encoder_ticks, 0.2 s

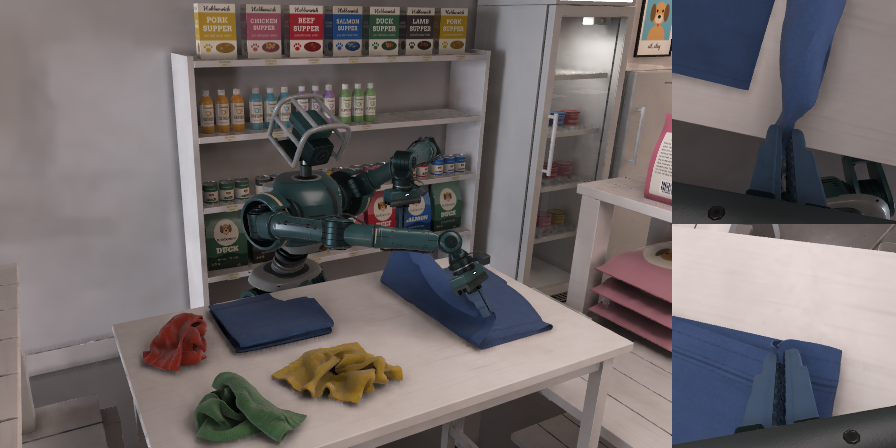R joints 99 8 -105 42 -97 58 -139, 741 -104 988, 59 -1 -81, -1 -100 0, 5. L joints 125 29 -95 107 -57 93 -128, 362 72 1102, 0 0 -100, -43 -90 -1, 6. Torso joints 347. Base. Camera 1289 -1486 1723, -57 75 -33, 79 61 1
3172,2133,854,2527,949,2711,462,5,3473,2373,969,3260,1397,3109,594,6,347,0,0,2048

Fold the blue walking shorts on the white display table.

3173,2135,854,2531,948,2710,464,0,3474,2373,969,3262,1398,3109,595,0,347,15,31,2048
